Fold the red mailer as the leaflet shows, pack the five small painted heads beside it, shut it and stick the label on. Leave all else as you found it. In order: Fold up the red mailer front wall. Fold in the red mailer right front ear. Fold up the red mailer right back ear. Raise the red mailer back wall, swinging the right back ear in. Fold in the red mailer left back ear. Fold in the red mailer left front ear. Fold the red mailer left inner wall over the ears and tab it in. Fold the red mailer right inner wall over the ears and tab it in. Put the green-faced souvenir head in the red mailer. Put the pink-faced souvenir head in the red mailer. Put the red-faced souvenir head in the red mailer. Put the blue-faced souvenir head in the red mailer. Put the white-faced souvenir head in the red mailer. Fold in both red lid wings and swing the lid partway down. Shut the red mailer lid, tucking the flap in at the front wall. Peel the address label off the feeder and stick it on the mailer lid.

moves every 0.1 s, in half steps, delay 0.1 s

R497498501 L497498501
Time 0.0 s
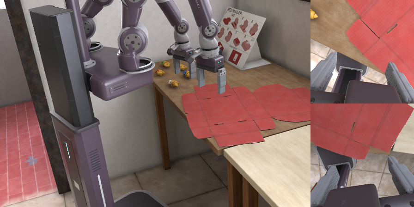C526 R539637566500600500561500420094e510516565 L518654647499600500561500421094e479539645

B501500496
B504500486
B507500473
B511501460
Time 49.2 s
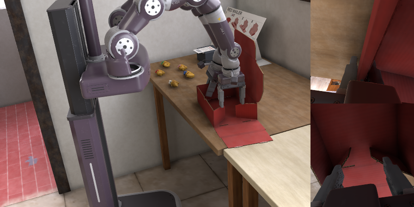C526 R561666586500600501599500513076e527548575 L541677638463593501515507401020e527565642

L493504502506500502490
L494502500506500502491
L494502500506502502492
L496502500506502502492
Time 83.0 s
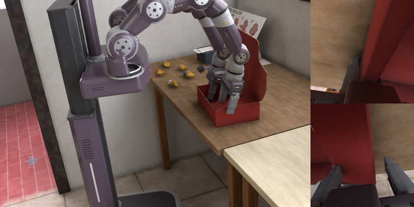C526 R554665580477597511518515403074e531550567 L543682640468595501516506401016e527567643

R495520507491500505500
R497538497482500508496
R497540492477500510500
R496534488477500510490
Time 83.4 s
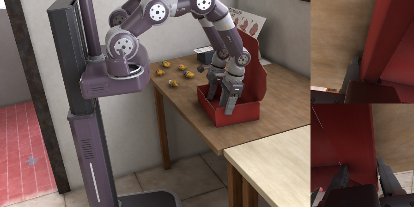C526 R553670581473596502517507402055e533555570 L543682640468595501516506401016e527567643

R498528484479498509500
R498526482482498508486
R499518480487500506500
R497516481490500504485
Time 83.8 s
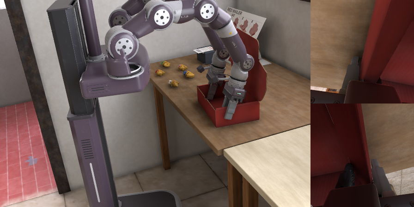C526 R553675578466593489518495402033e535564574 L543682640468595500516506401016e527567643

R498512484
hold
R495506496496498500500
R495506496496498500490
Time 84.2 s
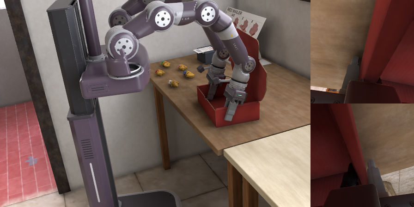C526 R554676576465593487517493402022e536566574 L543682640468595501516506401016e527567643

R495506496496500500490
R494506498496500500490
R496504499496500500491
R496504500496498500491
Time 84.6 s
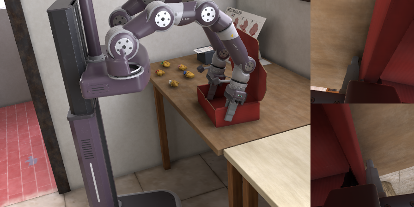C526 R554676575465593487517493402017e536566573 L543682640468595500516506401016e527567643

hold
hold
hold
hold
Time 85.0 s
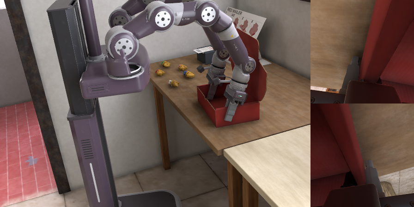C526 R554677575465593487517493402015e536566573 L543682640468595500516506401016e527567643

hold
hold
hold
hold
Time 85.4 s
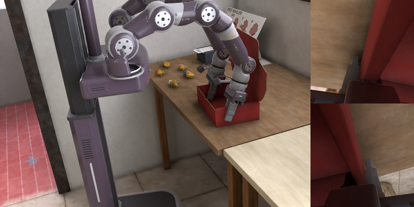C526 R554677575465593487517493402015e536566573 L543682640468595500516506401016e527567643

hold
hold
R496512500496500500507
R494522498
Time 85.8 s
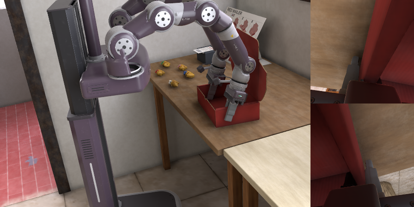C526 R554677575465593487517493402015e536566573 L543682640468595500516506401016e527567643

R495528496496498500507
R495528496
R497524497
R495524496
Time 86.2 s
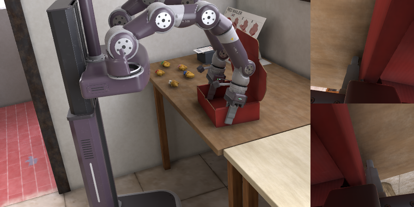C526 R554680575467593486517492402017e536569573 L543682640468595500516506401016e528567643

R494526498
R493526497
R491526496
hold
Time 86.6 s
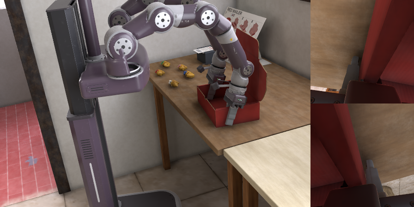C526 R554681575470594486518492402017e536569573 L543682640468595500516506401016e528568643

R490522498496502511507
hold
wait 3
L502500501500500500500
hold
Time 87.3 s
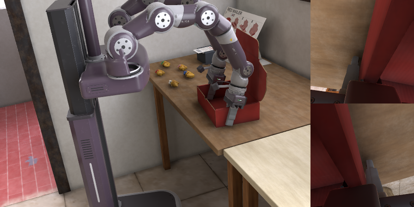C526 R555682575470594486518492402017e536569574 L543682640468595500516506401016e528568643

hold
hold
L502500501500500500500
hold
hold
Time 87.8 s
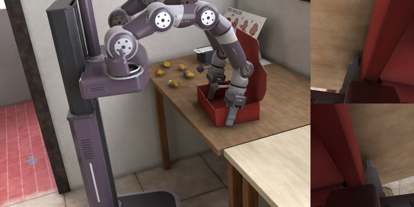C526 R555682575470595486518492402017e536569574 L543682640469595500516505401015e527567643

hold
R489518496495502513528 L502500501502500501530
hold
L500502500
hold
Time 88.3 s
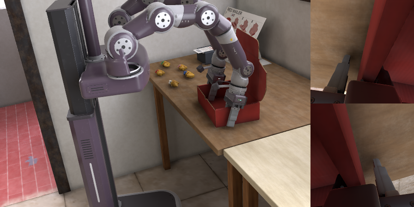C526 R555681575470594486518491402041e536569574 L543682640469595500515505401045e527567643

R491514501500502511500 L500494500500500504500
R495488502503502508500 L497470501497498507500
R502458505507502505500 L499444504495498502500
R509436506511500500500 L504428506494502493500
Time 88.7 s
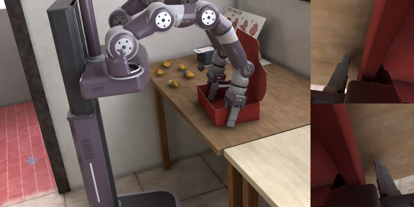C526 R555680575469594487518492402045e536568573 L543680640467594499516505401045e527565644

R509428506511496494500 L505424509494506489500
R513428501511488487500 L506430513496512483500
R518434492510482485500 L503444519499512480500
R521442478508476484500 L487464527503498482500
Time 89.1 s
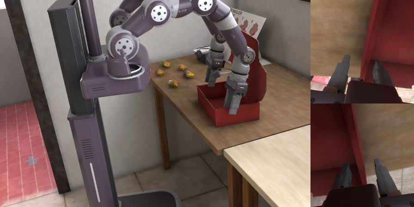C526 R557666576475597494522500402045e533554570 L545664642475597496512499401045e521549646

R520450461508472484500 L464480535507480483531
R515462439506470485500 L451490541508470486500
R514470426504468489500 L445496541507468488500
R515470420504468489500 L442498544507466488500
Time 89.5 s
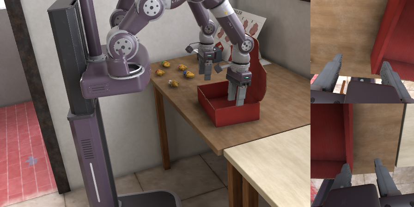C526 R562656570486599497539502408045e528542564 L540659648487599498519501402074e513539650

R512474425504470491500 L447496541505468487500
R508482447500478494500 L456496534504474491500
R505486470500486496500 L465498529503478493500
R504490478500488496500 L469500529501480492500
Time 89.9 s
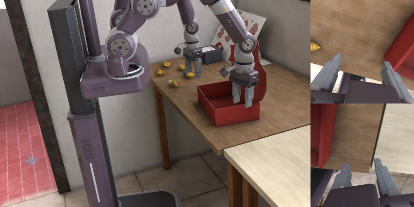C526 R565649552495600498560501420045e525537554 L527658658498600501545501411076e506534655

R504490478500488496500 L470500527500482494500
R503488475501486496500 L471498529502482494500
R503488477501486496500 L473498530502482494500
R503488477500486496500 L472500532502480494500
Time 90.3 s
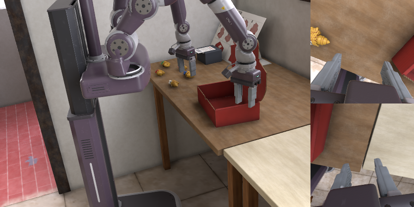C526 R567647547498600498568500427045e524536551 L521658664504600502558499418076e502533660

R504486478500482496500 L472500538502480494500
R505480470500474496500 L469500552502474494500
R506476464498468493500 L468500565504470495500
R504478469498470493500 L476500559503474497500
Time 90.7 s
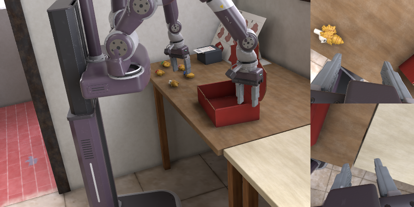C526 R568644541502600499579498438045e522534547 L515658673508600504571497429076e495533665

R502484479500476496500 L485500548503482499500
R506484481499478497500 L489502545503484499500
R506484481497478497500 L488502551503482499500
R503480477498472495500 L484504573502474501500
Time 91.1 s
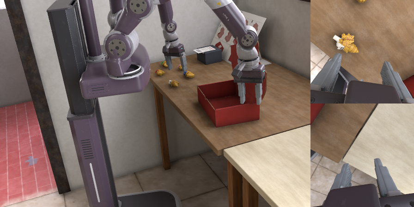C526 R569640535506600499590494456045e520531544 L511659684509599506581496442076e490535671

R501476475498466493500 L482508598502466501500
R503476475498466493500 L481508609502462501500
R505476476498466495500 L479508612502462501500
R506476474496466494500 L480508610503462499500
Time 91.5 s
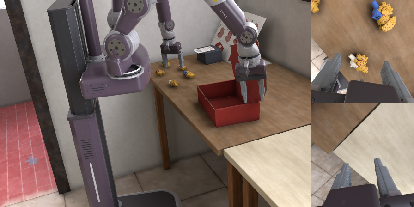C526 R571635530511599500597489479045e517529542 L507662703507599509593497463076e489537684

R505478476498470495500 L480508610503462499500
R501488487499482497500 L480506610502464501500
R500496496 L480506606502464501500
L484506584503470503500
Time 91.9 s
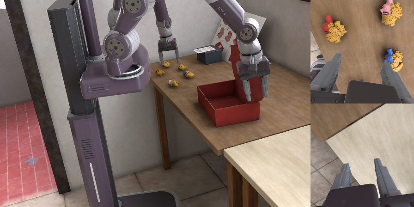C526 R572631526514599501599486500045e515527539 L503664726505599510599496491076e485543697

L488504562503478503500
L489504554503482503500
L490502552505482504500
L490502552505480504500
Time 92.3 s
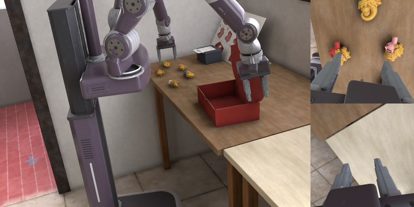C526 R572631526514599500599486500045e515527539 L500666741501599511600498508076e483548704

L489504554503480503500
L490506552503480503500
L490504558505480504500
L484506578503474503500
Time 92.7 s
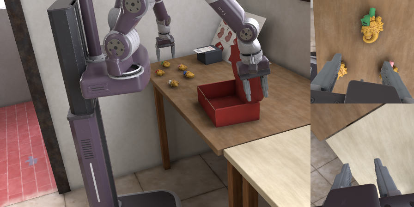C526 R572631526514599500599486500045e515527539 L498667754496599513597501525076e482554709

L482506583502470501500
L488504553503480499500
hold
hold
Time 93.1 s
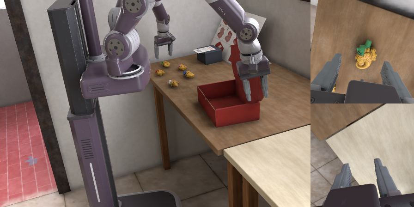C526 R572631526514599500599486500045e515527539 L495669769492599513591502542076e481563715

R498500495
L501498498500500500500
hold
L498498499
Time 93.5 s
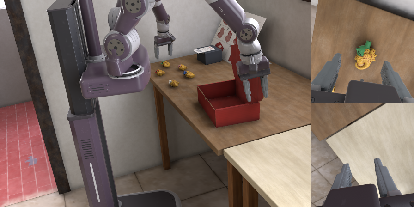C526 R572631526514599500599486500045e515527539 L495669769492599513590502543076e481563715

R497498497
hold
hold
hold
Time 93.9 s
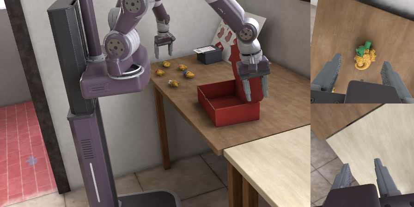C526 R572631526514599500599486500045e515527539 L495669769492599513590502543076e481563715

L504516500501500498500
L511534500500500496500
L509542499
L506540500
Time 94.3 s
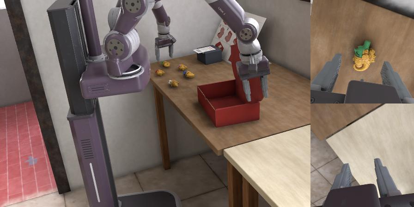C526 R572631526514599500599486500045e515527539 L496673769493599513590501543076e482566716

L501538498
L499532497
L499524497
L499516497
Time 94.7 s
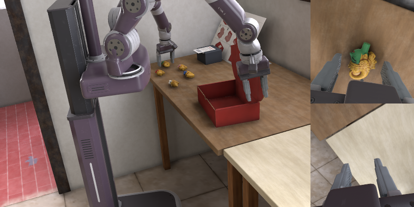C526 R572631526514599500599486500045e515527539 L497682769494599513590501543076e482574718

L498506499
L498500499
L498498499500500500460
L498498499500500500460
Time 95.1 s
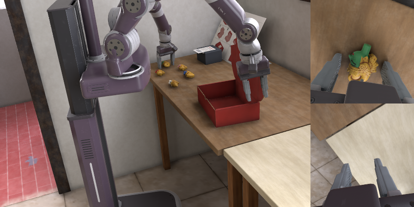C526 R572631526514599500599486500045e515527539 L497684769494599513590500543076e483576718

L500498500501500498460
L499498497501500498460
L499494497500500500490
L499476497500500500490
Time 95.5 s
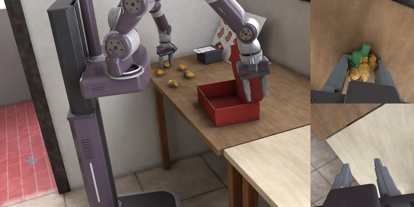C526 R572631526514599500599486500045e515527539 L497684769494599513590500543050e482576718

L498456499500500500490
L496448499
L497452497
L499470497
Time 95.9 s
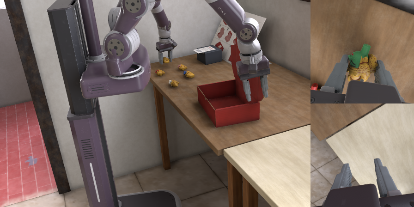C526 R572631526514599500599486500045e515527539 L497678769494599513590500543050e482569717

hold
hold
hold
hold
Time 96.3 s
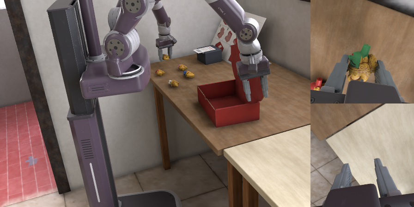C526 R572631526514599500599486500045e515527539 L497673769494599512590500543050e482567716

hold
L497496497
hold
L499496497
hold
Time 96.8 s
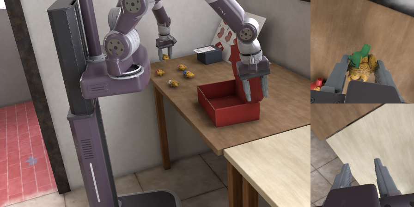C526 R572631526514599500599486500045e515527539 L497673769494599512590500543050e482566716

hold
L507490455500514500500
L515484409500530500500
L515482392500536496500
L515482392497538492500
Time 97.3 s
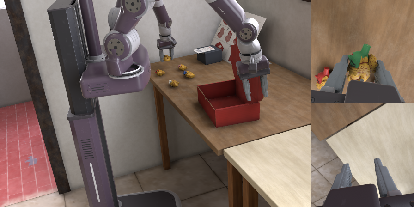C526 R572631526514599500599486500045e515527539 L499672760495599514595500532050e483560712

L516484394494536493500
L516486394494536493500
L517486393495538496500
L517484393498536499500
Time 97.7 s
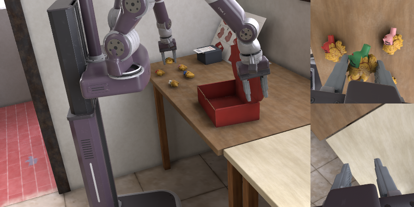C526 R572631526514599500599486500045e515527539 L503668734505599512600495501050e485549702

L517484393498536499500
L517484393498536499500
L517484393500536500500e514474437
Re497502501 L519484393500536500500e503484422
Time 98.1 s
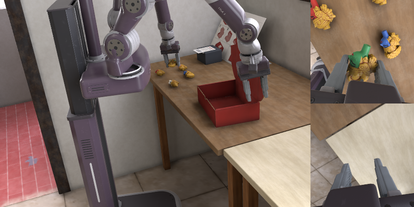C526 R572631526514599500599486500045e515527539 L507664711508599510597495474050e488541691

L520484390499536502500
L520484390497536501500
L523486389497536501500
L525488387497536501500
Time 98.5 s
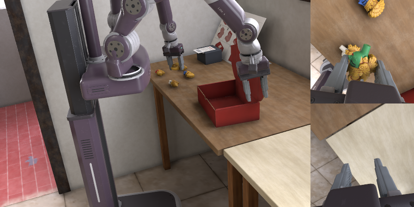C526 R572631525514599500599486500045e515527539 L511661688510599507586495449050e489537675

L531490390498536499500
L539490391498536499500
L547492392497538501500
L552494396499538502500
